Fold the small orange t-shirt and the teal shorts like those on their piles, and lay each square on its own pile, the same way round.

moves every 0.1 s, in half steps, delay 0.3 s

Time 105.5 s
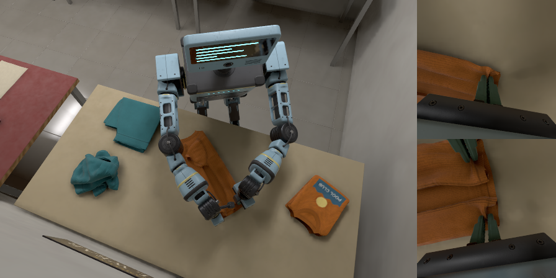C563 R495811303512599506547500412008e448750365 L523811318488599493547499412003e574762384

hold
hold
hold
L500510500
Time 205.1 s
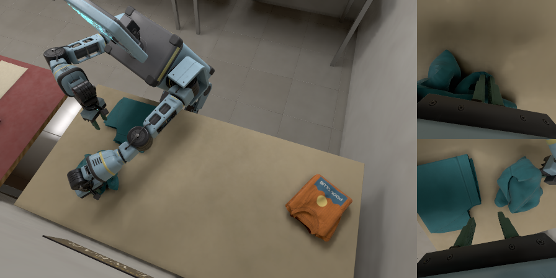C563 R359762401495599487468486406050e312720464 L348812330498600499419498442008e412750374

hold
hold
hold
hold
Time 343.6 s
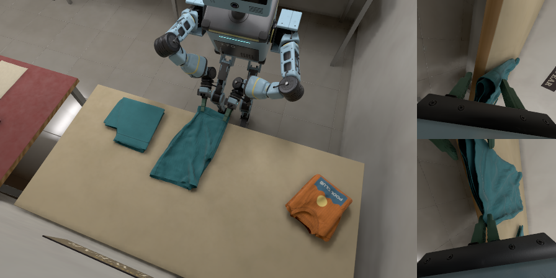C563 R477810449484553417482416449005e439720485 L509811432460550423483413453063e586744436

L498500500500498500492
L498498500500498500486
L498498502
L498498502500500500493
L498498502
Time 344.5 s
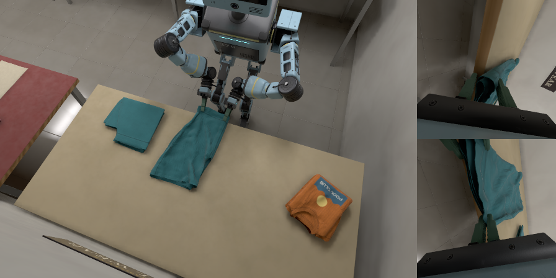C563 R477810449484553417482416449005e438720485 L509811433460550423484413453042e585745436

L498496500500500500490
L498498500
L498498502500500500490
L500498502500500500490
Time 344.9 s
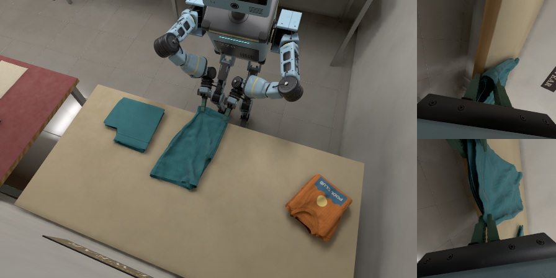C563 R477810449484553417482416449005e438720485 L509810433460550423484413453029e585744436

L500498502500500500495
L502500502500500500495
hold
L500500500
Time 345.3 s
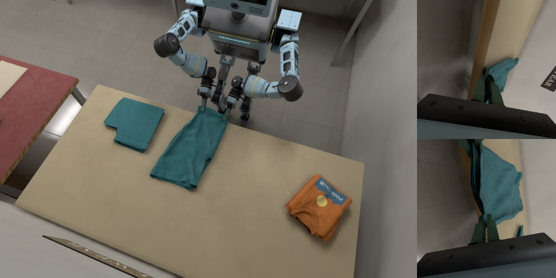C563 R477810449484553417482416449005e438720485 L508810433460550423484413453009e585744436

hold
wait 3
L502500502500502500500
hold
hold
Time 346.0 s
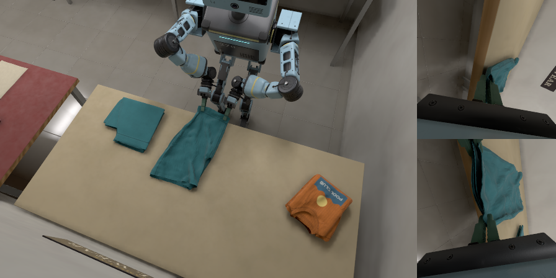C563 R477810449484553417482416449005e438720485 L508809433460550423484413453006e585744436

hold
R498492498504500496500e482494510 L500492498506500494500
R498480496508502492500e462484521 L500480498512500490500
R496456492512502488500e441472539 L500456496516500488500e512442500
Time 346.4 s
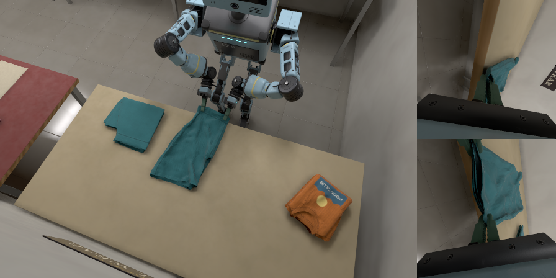C563 R477810449484553417482416449005e438720485 L508809433460550423483413453006e585744436

R494432488514502488500e425464555 L500434496518500484500e516424504
R494422488514498488500e427470561 L500424496518500486500e514422504
R496420488512496490500e433474561 L500420496514498490500
R496420488510496492500e447472557 L500418494510496492500
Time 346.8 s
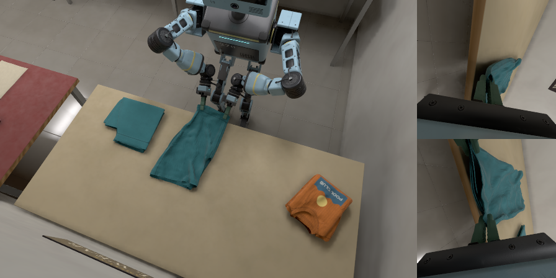C563 R477803448487560421476421444005e431717490 L508803432464559428477420445006e587737436

R498420488508496494500e459470551 L500418496510496492500
R498420490506496494500e469472547 L500416496508496494500
R496420492506498494500e479470542 L500416496506496496500
R498420494508498496500e481478536 L500418496506496494500
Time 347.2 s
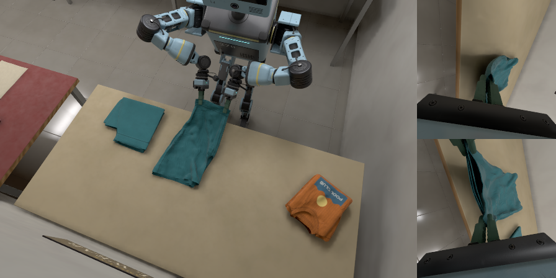C563 R476785445494567426472428437005e417710503 L508785431470569434471427437006e590721438

R500420496508496496500e481484534 L502418498508496494500
R498420498506496494500e483492530 L500416500506498496500
R500420502506498494500e486494524 L500416502504498496500
R500422502506498496500e490498516 L502416502504498494500
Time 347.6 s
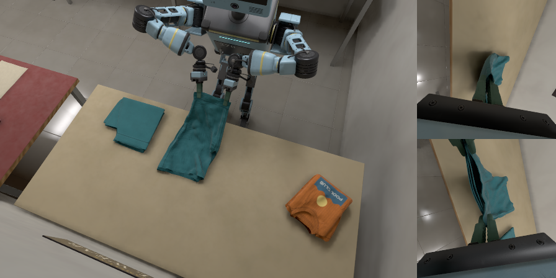C563 R476769443498570429471432433005e411705513 L508769430475573436470431434006e593709441

R500420502504498496500e494498512 L502416502504498494500
R502420502504498496500e496500506 L502418504504498496500e498486508
R502420502504498496500e502494504 L504418504504498496500e496492504
R502422500504498496500e504488502 L504418502504498496500e494476514
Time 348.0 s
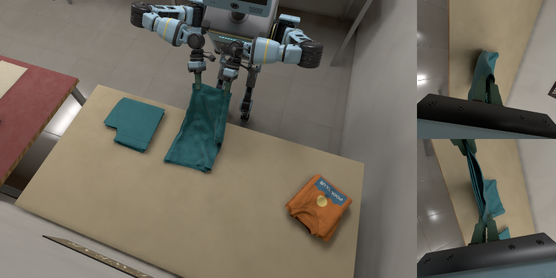C563 R475750443502574432470436429005e408703518 L508748430479577439469436430006e595700446

R502420502504498496500e506494496 L502414504504498496500
R500420504504498496500 L502416506504496496500
R500420502504498496500 L502418504504496494500
R502420502504498496500e516486490 L502416504504498494500
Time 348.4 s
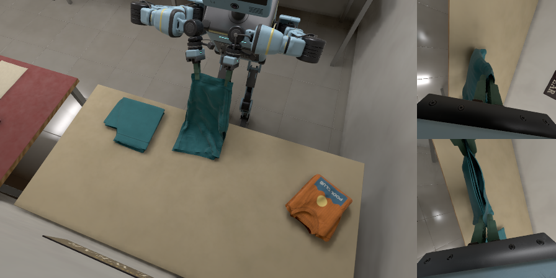C563 R476732443506575435469439427005e408702519 L509729431482579441468439427006e594695448

R502422502504500496500e518488486 L502416504502500496500
R502422502504500496500e520484488 L502416504502500496500
R502420504502500496500e524484484 L502416504502500496500
R502420504502500496500e526482486 L502416504502500496500
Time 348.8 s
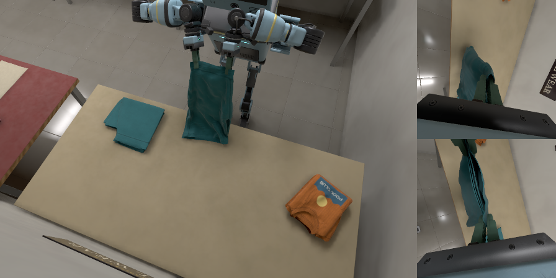C563 R476714444509577437468443425005e410699518 L509711432487582444467443425006e591688453

R502422504504500496500e528472494 L500418504502500496500
R502428506504500496500e528468500 L500424504502500496500
R502436506502500496500e526470502 L502432504502500496500
R500452504 L500450504
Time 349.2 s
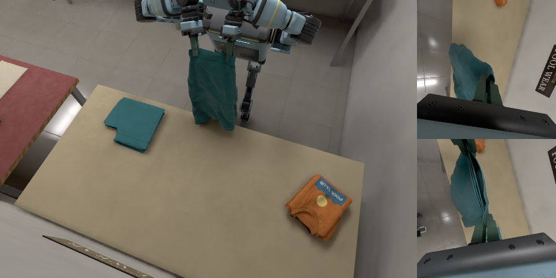C563 R476696444512578439466445423005e416695515 L509692433489583446466445424006e586681459

R500466502500500498500 L500466502500498498500
R502484500 L500482500
R500496500
hold
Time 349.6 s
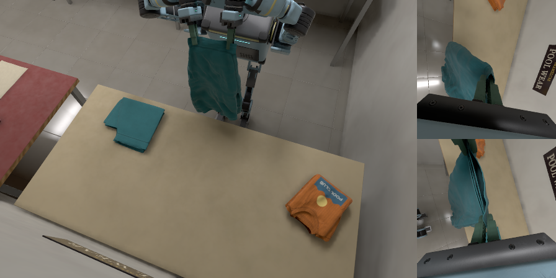C563 R477684445514579440465447423005e421689515 L510679433491584447464447423006e579675466

hold
R500500500
hold
hold
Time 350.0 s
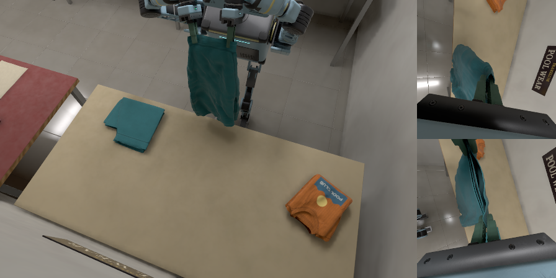C563 R477682445514579440465447423005e422688515 L510677433492584447465447423006e578674467

hold
hold
hold
hold
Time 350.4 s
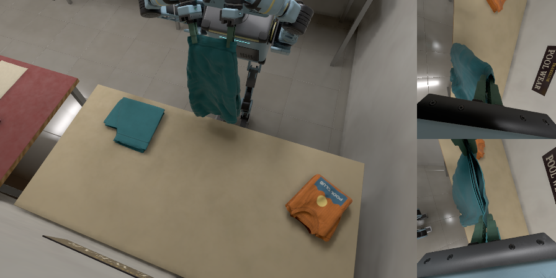C563 R477682445514579440465447423005e422688515 L510678433492584446465447423006e578674467

hold
hold
hold
hold
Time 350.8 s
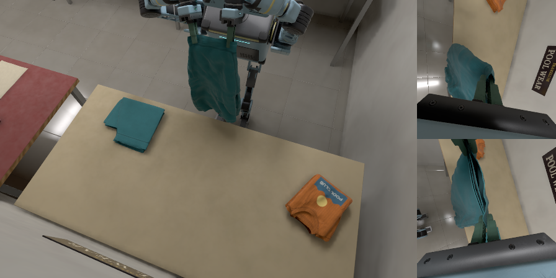C563 R477683445514579440465447423005e422688515 L510678433492584447465447423006e578674467

hold
hold
hold
hold
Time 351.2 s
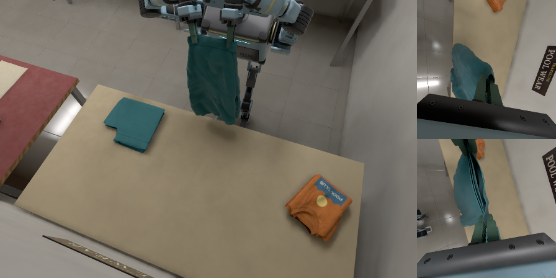C563 R477683445514579440465447423005e422688515 L510678433492584447465447423006e578674467

hold
hold
hold
hold
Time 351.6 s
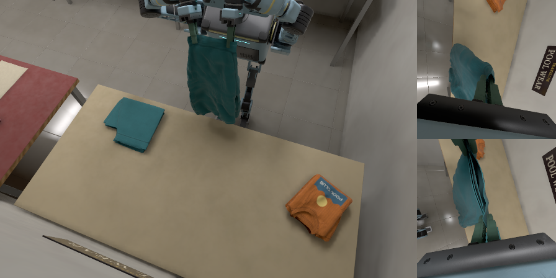C563 R477683445514579440465447423005e422688515 L510678433492584447465447423006e578674467

hold
hold
hold
hold
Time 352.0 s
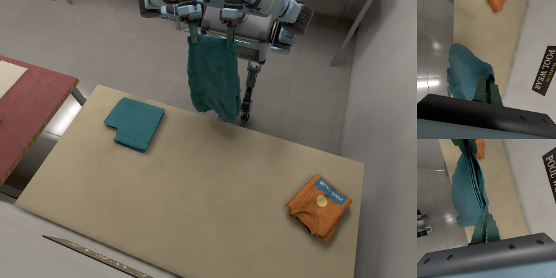C563 R477683445514579440465447423005e422688515 L510678433492584447465447423006e578674467

hold
hold
hold
hold
